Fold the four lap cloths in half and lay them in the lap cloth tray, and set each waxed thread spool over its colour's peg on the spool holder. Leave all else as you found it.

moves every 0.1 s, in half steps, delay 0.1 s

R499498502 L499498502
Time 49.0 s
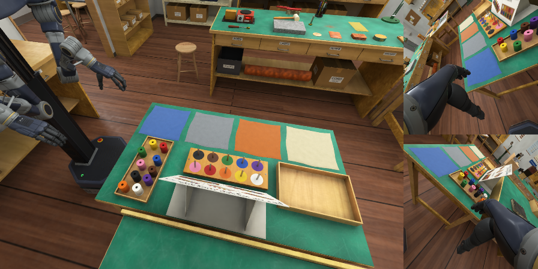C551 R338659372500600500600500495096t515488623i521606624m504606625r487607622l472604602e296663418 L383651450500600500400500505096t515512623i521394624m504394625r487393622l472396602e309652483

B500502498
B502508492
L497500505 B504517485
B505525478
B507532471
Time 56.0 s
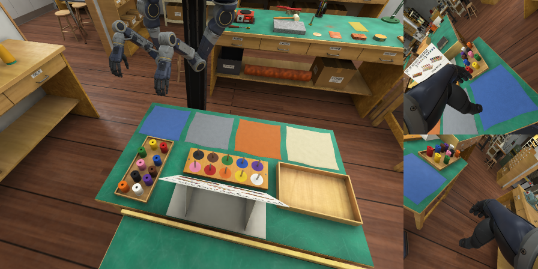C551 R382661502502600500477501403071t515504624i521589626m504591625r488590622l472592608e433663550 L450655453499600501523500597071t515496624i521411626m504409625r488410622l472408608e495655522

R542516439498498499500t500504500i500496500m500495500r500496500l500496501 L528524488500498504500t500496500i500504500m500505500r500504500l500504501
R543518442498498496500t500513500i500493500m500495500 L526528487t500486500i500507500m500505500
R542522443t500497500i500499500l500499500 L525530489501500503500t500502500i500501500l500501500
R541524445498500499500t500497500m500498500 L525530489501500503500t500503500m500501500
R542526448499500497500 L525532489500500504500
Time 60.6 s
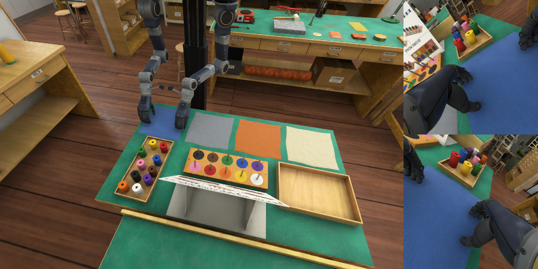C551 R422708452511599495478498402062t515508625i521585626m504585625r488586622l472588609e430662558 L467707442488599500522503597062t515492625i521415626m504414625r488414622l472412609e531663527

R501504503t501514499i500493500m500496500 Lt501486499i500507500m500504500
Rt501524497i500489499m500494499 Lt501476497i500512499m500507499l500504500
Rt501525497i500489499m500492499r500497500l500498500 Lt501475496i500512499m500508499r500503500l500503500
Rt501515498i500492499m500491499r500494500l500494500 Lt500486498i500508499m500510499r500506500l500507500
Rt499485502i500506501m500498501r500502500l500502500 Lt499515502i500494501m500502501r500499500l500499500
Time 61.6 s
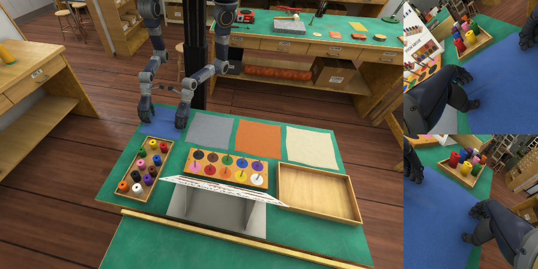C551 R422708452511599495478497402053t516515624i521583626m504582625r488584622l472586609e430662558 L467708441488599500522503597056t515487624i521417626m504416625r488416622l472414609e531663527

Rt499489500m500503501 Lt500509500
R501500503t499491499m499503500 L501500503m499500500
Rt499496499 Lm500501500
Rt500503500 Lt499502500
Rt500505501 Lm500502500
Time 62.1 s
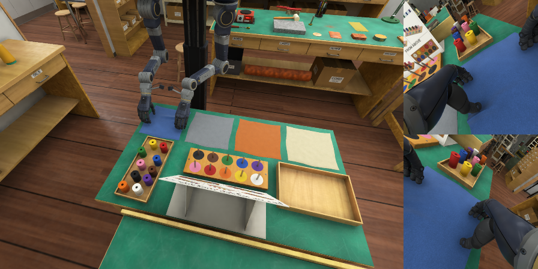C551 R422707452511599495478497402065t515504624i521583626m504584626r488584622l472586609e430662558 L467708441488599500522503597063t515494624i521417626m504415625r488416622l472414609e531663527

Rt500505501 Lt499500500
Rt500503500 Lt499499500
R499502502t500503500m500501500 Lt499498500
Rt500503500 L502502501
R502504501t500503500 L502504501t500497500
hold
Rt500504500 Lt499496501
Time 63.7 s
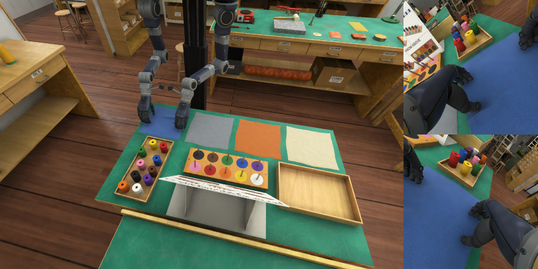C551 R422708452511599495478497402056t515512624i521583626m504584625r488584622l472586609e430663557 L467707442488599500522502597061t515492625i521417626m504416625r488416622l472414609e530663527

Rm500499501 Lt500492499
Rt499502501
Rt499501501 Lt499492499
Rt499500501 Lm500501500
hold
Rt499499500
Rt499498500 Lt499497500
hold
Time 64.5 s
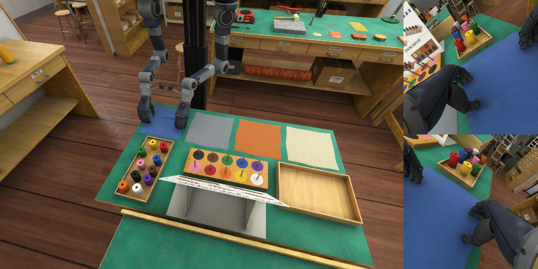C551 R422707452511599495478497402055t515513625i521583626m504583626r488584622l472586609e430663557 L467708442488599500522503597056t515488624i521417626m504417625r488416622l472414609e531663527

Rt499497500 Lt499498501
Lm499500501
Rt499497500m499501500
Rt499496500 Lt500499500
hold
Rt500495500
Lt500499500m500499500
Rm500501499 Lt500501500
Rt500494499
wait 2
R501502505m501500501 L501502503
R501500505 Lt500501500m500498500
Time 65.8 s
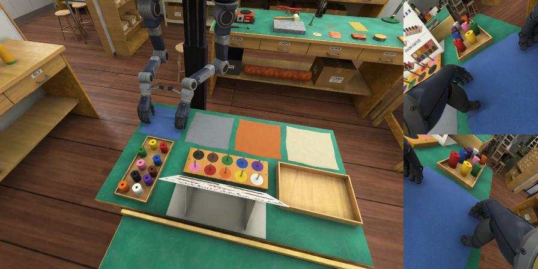C551 R422708452511599495478497402060t515509624i521583626m504584625r488584622l472586609e430663557 L467707441488599500522503597056t515488624i521417626m504417625r488416622l472414609e531663527

R502500504t499497501
Rt500501501 Lt501502500
Rt500503501m500498500 L502502501
Rt501504500 Lt501503500
Rt501504500
Rt501505500 Lt500503500
Rm500498500
Lt500504500
hold
Rt501503500m500498500 L501500503
Rm500497500 Lm500500499
Rt501504500
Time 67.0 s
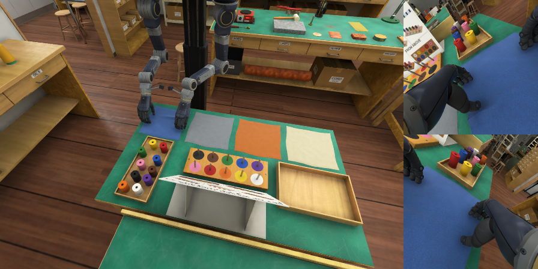C551 R422707452511599495478497402058t515510624i521583626m504583625r488584622l472586609e430662558 L467707441488599500522503597059t515490624i521417626m504416625r488416622l472414609e531663527

hold
Lm500501501
Rt500502500
hold
hold
hold
R501500503 Lt500501500
Rt500501500m500499500
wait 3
Lm500500499
Rt500499500 Lt499500500
hold
hold
Rm500500499 Lm500500501
Rt500499500
Lt500499500
Rt500498500
Rm500501501
R502498501 L500498500
hold
Rt500498500
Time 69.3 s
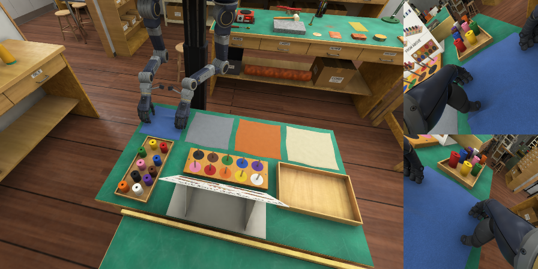C551 R423707452511599495478497402058t515510624i521583626m504584625r488584622l472586609e430662558 L467707441488599500522503597058t515490624i521417626m504417626r488416622l472414609e531663527

Rt500499500
Rt500501500
Rt500501500
L501498503
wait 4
R500498500
hold
R501498503
R501498503
hold
hold
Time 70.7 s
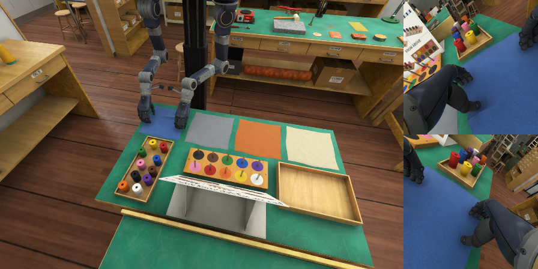C551 R422707452511599495478497402058t515510624i521583626m504583625r488584622l472586609e430662558 L467707441488599500522503597058t515490624i521417626m504417626r488416622l472414609e531663527

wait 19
Rt500501500m500499500r500499500 Lt500499500m500501500r500501500
Rt500505500i500496500m500495500r500495500l500495500 Lt500495500i500504500m500505500r500505500l500504500
hold
Rt500505500i500496500m500495500r500495500l500496500 Lt500495500i500504500m500505500r500505500l500504500
Rt500499500i500499500m500499500r500496500l500497500 Lt500499500i500500499m500501500r500504500l500504500
Rt500509499i500495499m500497499 Lt500491499i500505499m500503499
Rt500503500i500497500m500498500 Lt500498500i500503500m500501500r500501500
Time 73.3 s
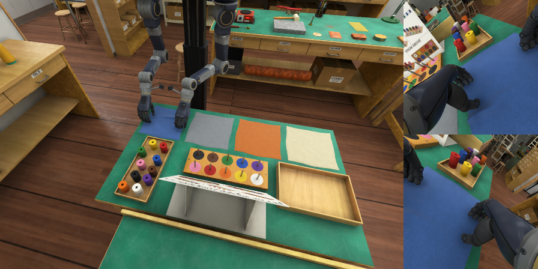C551 R422707452511599495478497402048t515515624i521578626m504578625r488577622l472579609e430662558 L467707441488599500522503597047t515484624i521421625m504423625r488423622l472421609e531663527

Rt501511499i500494499m500496499 Lt500491499i500506500m500504499r500505500l500505500
Rt500498500i500500501m500499500 Lt500502500i500500501m500501500r500500499l500500499
Ri500501500 Lm500499500r500499500l500499500
Lm500499500
Rm500501500 Lm500499500
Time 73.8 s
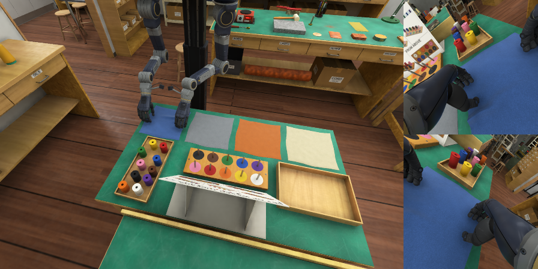C551 R422707452511599495478497402042t515519624i521576626m504575625r488577622l472579609e430662558 L467707441488599500522503597042t515481624i521424626m504424625r488424621l472422609e531663527

Li500500499
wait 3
R501500503
R501502503r500498500l500498500 L501502503t500498500i500502500m500502500r500502500l500502500
Rt500506500i500497500m500499500 Lt500494500m500501500
R500500500t500502500i500498500m500498500 Lt500499500m500502500
Rt500508499i500496499r500496500l500495500 Lt500493499i500503500r500505500l500505500
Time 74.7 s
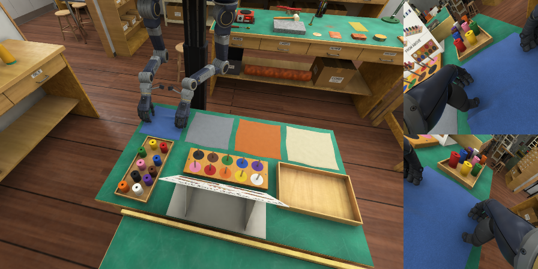C551 R422707452511599495478497402041t515520624i521575625m504576625r488575622l472577609e430662558 L467707442488599500522503597039t515480624i521425625m504425625r488425622l472423609e531663527

Rt501516497i500491499m500495500r500495500l500494500 Lt501486497i500507499m500504499r500505500l501505500
Rt502522495i500489498m500493499r500495500 Lt502480495i500510498m500506498r500505500l501505500
Rt502520495i500489498m500492499r500496500l500497500 Lt502480495i500511498m500507499r500504500l500503500
Rt499490503i500503501m500498500r500500499l500501500 Li500508499m500506500r500504500l500504500
Rm500501501r500501500 Lt500496500m500505500r500504500l500505500
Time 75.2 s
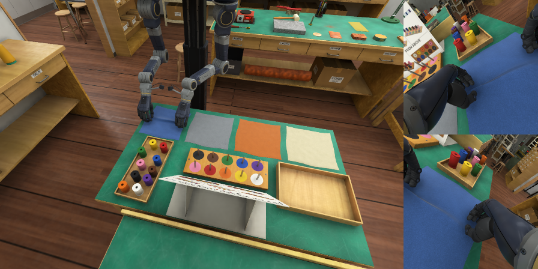C551 R422708452511599495478497402008t517542619i521562623m504568624r488569622l472571609e430662558 L467708442488599500522503597009t517459619i521437623m504432624r488431622l472429610e531663527

Lt499503502i500501500r500505500l500506500
Lt499507503i500499501m500502500r500505500l500505500
Rt499500500r500497500l500497500 Lt499507503i500498501m500501501
Rt500499500i500498500m500499500r500498500l500498500 Lt499507502i500497501m500499501r500501500l500500499
Rt499500500m500498500 Lt499509502i500496501m500497501r500496500l500496500
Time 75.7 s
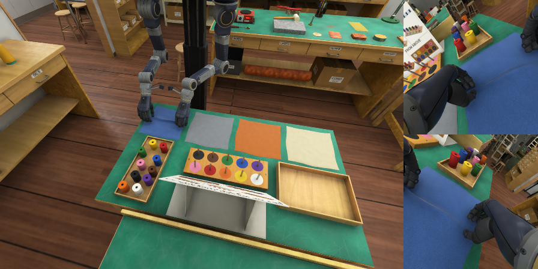C551 R422707452511599495478497402028t515526624i521569625m504569625r488569622l472571609e430662558 L467708442488599500522503597010t516463622i521438624m504436624r488438622l472436609e531663527

Rt500503499i500499500m500499500r500496500l501496500 Lt499510502i500495501m500496501r500494500l500494500
Rt501508498i500498499 Lt499508502i500496501l500495500
Rt501510498i500497499m500498499l500496500 Lt500505501r500497500
Rt501510498i500496499 Lt500499500r500502500l500502500
Rt501515496i500493499m500496499 Lt500499500i500501500m500501500r500501500l500501500
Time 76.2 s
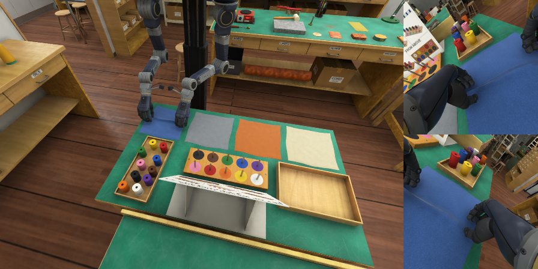C551 R422707452511599495478497402020t516532623i521566624m504568625r488565622l473567609e430662558 L467708442488599500522503597024t515473624i521433625m504433625r488432622l472430609e531663527

Rt501517494i500491498m500495499r500499500l500499500 Lt500496500r500505500l500505500
Rt501511496r500498500l500498500 Lt501492498i500503499
Rt498483505i500506502m500501501r500502500l500502500 Lt501487497i500505499m500503499r500504500
Rm500503502 Lt501491498l500502500
Lt500498500i500501500m500501500
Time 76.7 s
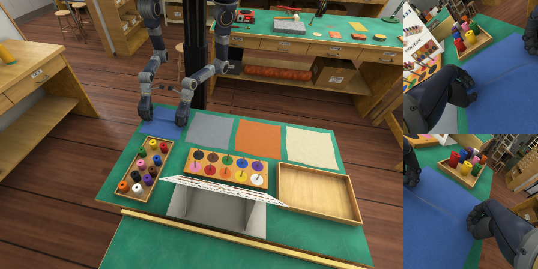C551 R422708452511599495478497402008t516540622i521562624m504564624r488564622l472566609e430662558 L467708442488599500522503597012t516463622i521437624m504435625r488438622l472435609e531663527

Rt500493501 Lt500503501r500502500l500502500
Lt499504501m500500501
Rm500502500 Lt500504501
Li500499501
Rm500502501 Lt500502501l501501500
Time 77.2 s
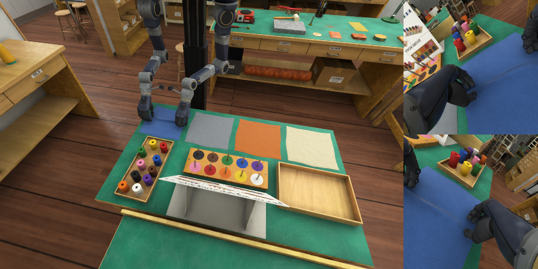C551 R422708452511599495478497402022t515528624i521566625m504565625r488566622l472568609e430662558 L467707442488599500522503597015t516466623i521436625m504436625r488440622l472438609e531663527

R502498501t500491500i500509500m500511501r500509500l501509500 Lt500498500i500501500m500501500r500501500
R502496501t500485500i500515500m500520500r500514500l500513500 Lt500492498i500505499m500503499
R500494500i500513500m500521499r500511500l501512500 Lt501484494i500509497m500505498l500501500
Rm500511499r500507500l500507499 Lt502479491i499512496m500507497r500501500
R501496503m500499500 Lt502485494i499508497m500505498l500501500
R501498503m500495501l500502500 Lt502486494i499509497m500504499r500501500l500501500
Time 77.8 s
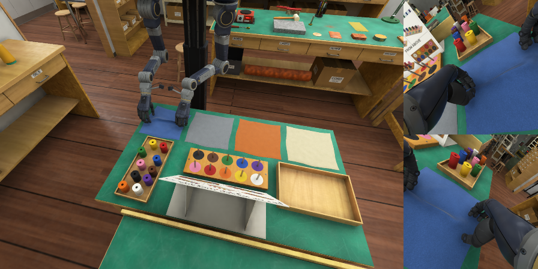C551 R422707452511599495478497402054t515514624i521580625m504586625r488580622l473582609e430663558 L467708442488599500522503597000t516455620i521442624m504442623r488441622l473439609e531663527

Rm500495501 Lt503481490i500513495m500504499r500502500l500501500
Lt503480490i500514495m500505499l500502500
Rm500499500 Lt503480489i500515494r500502500
Lt503480489m501505498r500502500l500502500
Lt503480489i498516494m501506498r500502500l500502500
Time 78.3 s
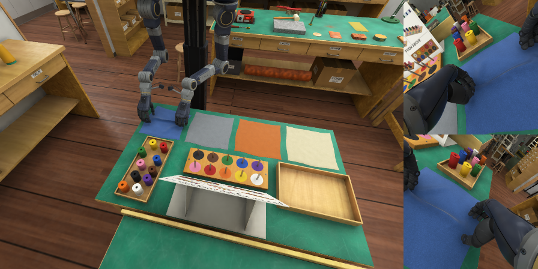C551 R422707452511599495478497402052t515513624i521580625m504580625r488580622l472583609e430662558 L467708442488599500522503597000t516452620i522441624m504443623r488443622l473441609e531663527

hold
R501500503 Lt503480489
R501502503 Lt504479489i499517494m500506498r500502500l500501500
R501504503
R502504501 Li499517493l500501500
Lt504478488i499518493m501507497r500502499l500501500
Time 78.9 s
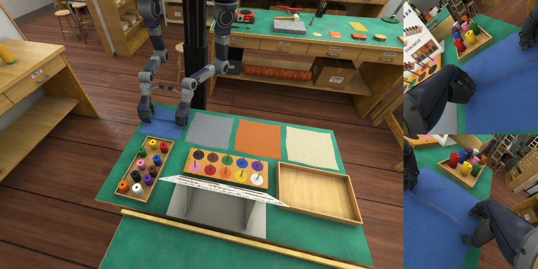C551 R422707452511599495478497402052t515513624i521580625m504580625r488580622l472583609e430662558 L467707442488599500522503597000t515452620i521442625m504444624r488446622l472444609e531663527

Ll500501500
Ll500501500
Lm500508497
Lt504477487
Li499518492
Li499519492l500501500
hold
L502502501
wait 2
Rt500501500r500497500l500497500
Rt501509500i500496500m500498500r500494500l500494500
Rt501517498i500492499m500496499
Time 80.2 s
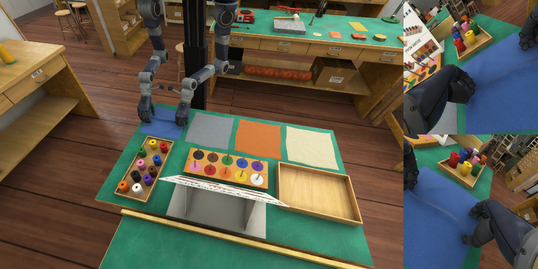C551 R422707452511599495478497402052t515513624i521580625m504580625r488580622l473583609e430662558 L467708442488599500522503597000t515452621i521442625m503445624r488447621l472446609e531663527

Rt501522497i500488499m500494499l500496500
Ri500490499m500493499r500496500l500496500
R499500502t500506499m500494500r500494500l500494500
Rt500499501m500495500r500494500l500494500
Rt500495501i500501500m500498500r500498500l500497500
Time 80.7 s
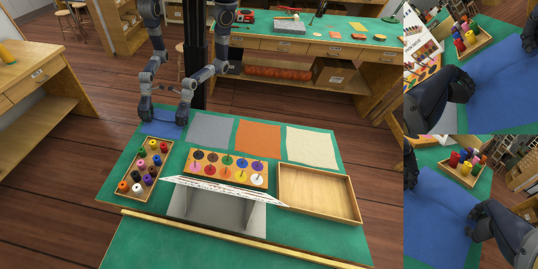C551 R422708452511599495478497402020t516535622i521567624m504573624r488571622l472573609e430662558 L467708442488599500522503597000t515453621i521442625m503445624r488447621l472446609e531663527

Rt499490502i500505501m500500501r500503500l500502500
Rt499487502i500507501m500502501r500505500l500505500
Rm500502501r500505500l500505500
Rm500503501
hold
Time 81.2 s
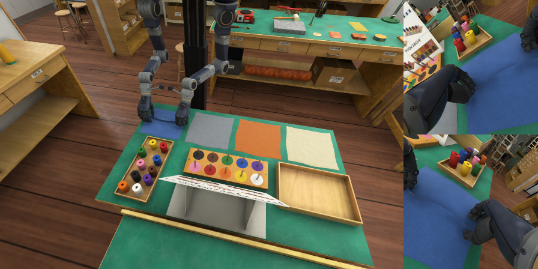C551 R422708452511599495478497402036t515522624i521573625m504572625r488574622l472576609e430662558 L467708442488599500522503597000t515452621i521442625m503445624r488447621l472446609e531663527

Rt500497500
Rt500500501m500501500r500497500l500497500
Rt500501500r500496500l500498500
Rt500507499i500497500m500499500r500494500l500494500
Rt501512497i500494499m500497499
Rt501517496i500492498m500495499r500497500
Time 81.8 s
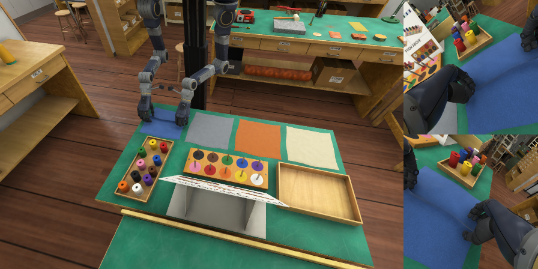C551 R422708452511599495478497402034t515524624i521572625m504573625r488570622l472572609e430662558 L467708442488599500522503597000t515452621i521442625m503445624r488447621l472446609e531663527

Rt502522493i500488497m500492498r500498500l500498500
Rt502520493i500489497m500492498r500498500l500498500
Rt502515495i499490498m500492499r500497500l500497500
Rt500507498m500495499r500495500l500496500
Rt500504499m500496500r500495500l500495500
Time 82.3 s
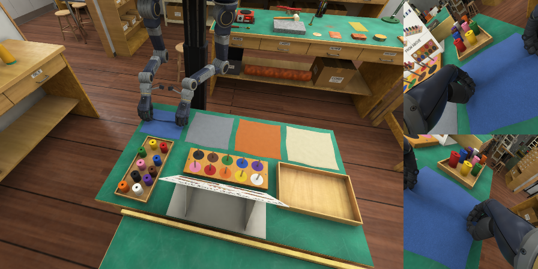C551 R422708452511599495478497402000t517547618i520561623m504562623r488566622l472567610e430662558 L467708442488599500522503597000t515452621i521442625m503445624r488447621l472446609e531663527

Rt500500501i500496500m500498501r500495500l501495500
Rt499496502i501498500m500500501r500496500
Rt499494503i501499500m500501501r500496499l500497500
Rt499493504i500500501m500501501r500496499
Rt499493503i500502501l500498500
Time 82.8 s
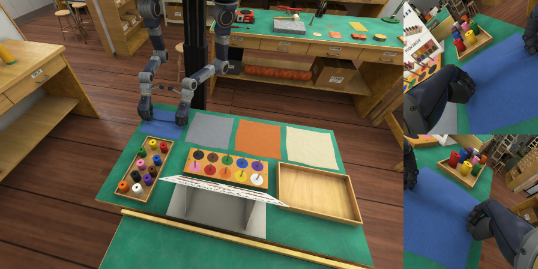C551 R422708452511599495478497402004t516541621i521560624m504561624r488559621l472561610e430662558 L467708442488599500522503597000t515452621i521442625m503445624r488447621l472446609e531663527

Rt500495502
Rt500502500i500498500m500499501r500498500l500498500
Rt501507498i500495499m500498500
Rt502516494i500491497m500495499
Rt503525488i499486495m500492497r500499500l500498500
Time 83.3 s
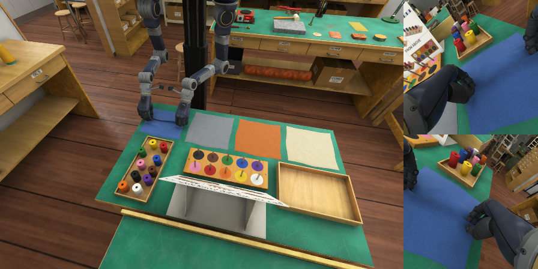C551 R422708452511599495478497402002t516542622i521558624m504560625r488557621l472559610e430662558 L467708442488599500522503597000t515452621i521442625m503445624r488447621l472446609e531663527

Rt503524488i499486495m500492497
Rt503524487m500493497r500499500
Ri499484493m500493497r500498500l500499500
Rt503524487m500492497l500498500
Rr500498500
Ri500483493m501492497
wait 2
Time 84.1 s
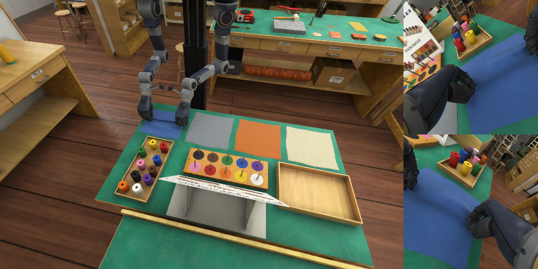C551 R422708452511599495478497402000t515545621i520558625m504556624r488553621l472555610e430662558 L467708442488599500522503597000t516452621i521442625m503445624r488447621l472446609e531663527

R502496501 L501498503
R502494501 L501494503
R502492501 L500492500
R499488502 L500488500
R499484502 L501484503
R499480502 L501480503r500501500
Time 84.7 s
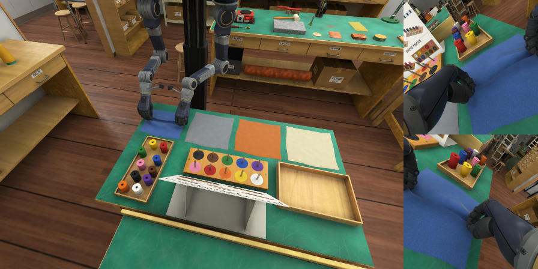C551 R422706452511599495478497402000t515546621i520558625m504556624r488553621l472555610e430663558 L467706442488599500522503597000t515452621i521442625m503445624r488447621l472446609e531663527

R502478501 L501478503
R502474501 L500474500
R502468501 L500468500
R501464503 L501464503
R501460503 L501460503
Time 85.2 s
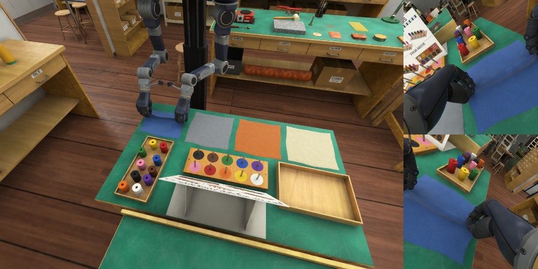C551 R422698452511599495478497402000t515546621i520558625m504556624r488553621l472555610e429663556 L467698442488599500522503597000t515452621i521442625m503445624r488448621l472446609e529663526

R501458503 L501458503
R502456501 L500456500
R502456501 L500456500
R502456501 L502454501
R502454501 L501454503
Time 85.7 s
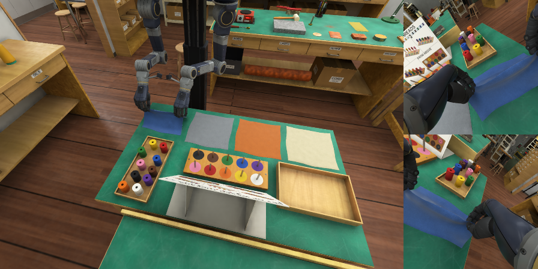C551 R422687452511599495478497402000t515546621i520558625m504556624r488553621l472555610e428663553 L467687442488599500522503598000t515452621i521442625m503445624r488448621l472446609e525663525

R501456503 L501456503
R501460503 L501460503
R500462500 L501464503
R500466500 L502468501
R502474501 L500472500
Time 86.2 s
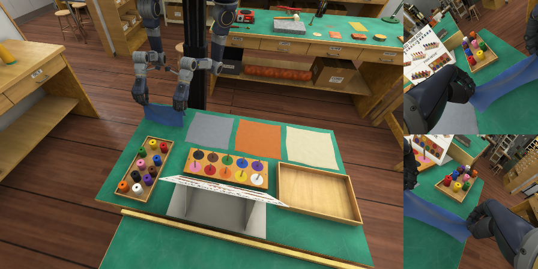C551 R422675452511599495478497402000t515546621i520558625m504556624r488553621l472555610e426663548 L467676442488599500522503598000t515452621i521442625m503445624r488448621l472446609e519662523

R501480503 L499478502
R501484503 L501484503
R501488503 L502488501
R502494501
hold
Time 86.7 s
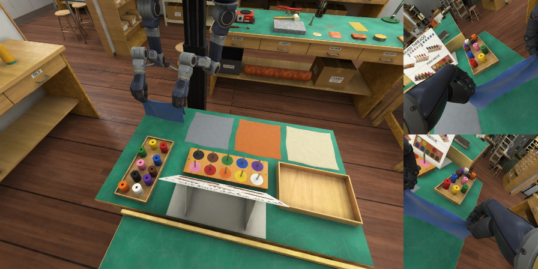C551 R422671452511599495478497402000t515546621i520558625m504556624r488553621l472555610e426663545 L467671442488599500522503597000t515452621i521442625m503445624r488448621l472446609e516662522

L501500503
hold
hold
hold
hold
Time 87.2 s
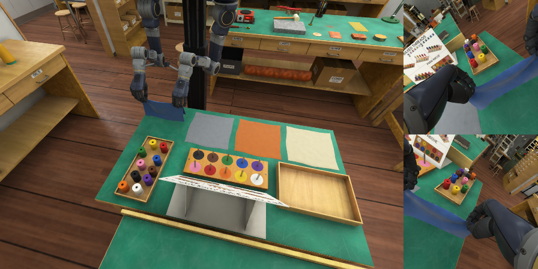C551 R422671452511599495478497402000t515546621i520558625m504556624r488553621l472555610e426663545 L467671442488599500522503597000t515452621i521442625m503445624r488448621l472446609e516662523

hold
hold
hold
hold
hold
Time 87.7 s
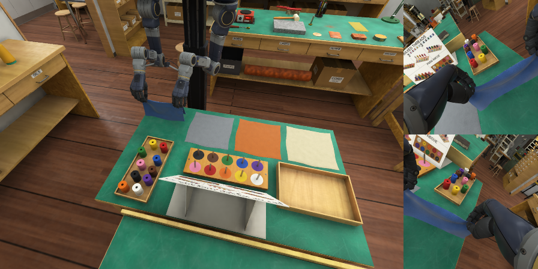C551 R422671452511599495478497402000t515546621i520558625m504556624r488553621l472555610e426663545 L467671442488599500522503597000t515452621i521442625m503445624r488448621l472446609e516662523

hold
hold
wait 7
B501504500
B501510500
B502517500
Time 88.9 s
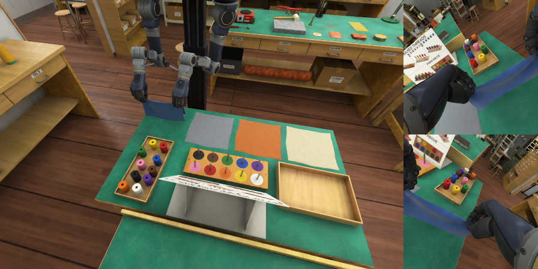C551 R423671452511599495478497402000t515546621i520558625m504556624r488553621l472555610e427663545 L468671441488599500522503597000t515452621i521442625m503445624r488448621l472446609e518662522

B504524501
B505531501
B505536501
R502498501 B506541500
B507547500
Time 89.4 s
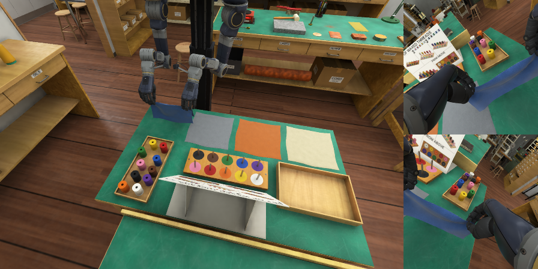C551 R437671446511599495479497402000t515546621i520558625m504556624r488553621l472555610e440663539 L481671436488599500522503598000t515452621i521442625m503445624r488448621l472446609e531662517

B507552501
B508556501
B509560501
B509563501
B509565501
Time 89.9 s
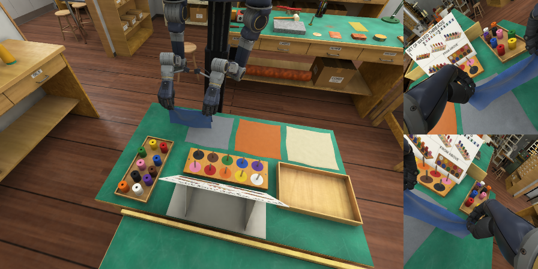C551 R465671435511599495479497402000t515546621i520558625m504556624r488553621l472555610e468663528 L510671425488599500522503598000t515452621i521442625m503445624r488448621l472446609e559662506

B509567501
B510569502
B510570502
B510570501
B510569501
